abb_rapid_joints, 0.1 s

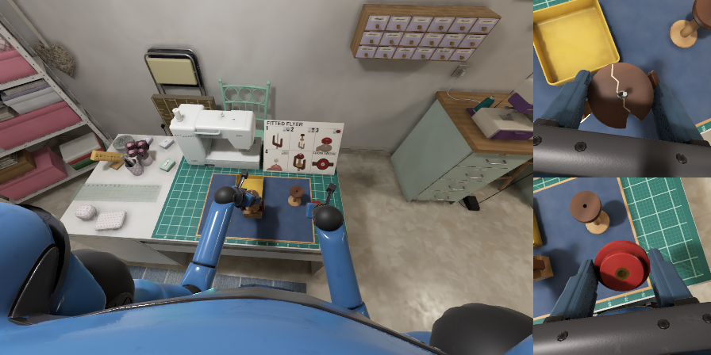R joints -18 -12 125 -12 -82 -160, 457 -140 269, 54 -4 -84, -6 -100 0, 57. L joints -5 -5 104 13 -67 158, 520 131 197, 51 -25 -82, -44 -90 0, 69. Torso joints 788. Base. Camera 101 9 977, 56 7 -83, 13 -99 0
T_ROB_R: MoveAbsJ [-18.1,-11.7,125.1,-11.8,-82.4,-160.2], vmax, fine, tool0;
T_ROB_R: g_MoveTo 57.0;
T_ROB_L: MoveAbsJ [-5.1,-4.7,104.5,12.7,-67.4,157.8], vmax, fine, tool0;
T_ROB_L: g_MoveTo 68.9;
Set_torso [788.4];
Set_base [0.0,0.0,0.0];

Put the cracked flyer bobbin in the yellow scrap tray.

T_ROB_R: g_MoveTo 47.0;
T_ROB_L: MoveAbsJ [-5.1,-3.9,110.9,12.1,-74.4,159.4], vmax, fine, tool0;
T_ROB_L: g_MoveTo 58.9;
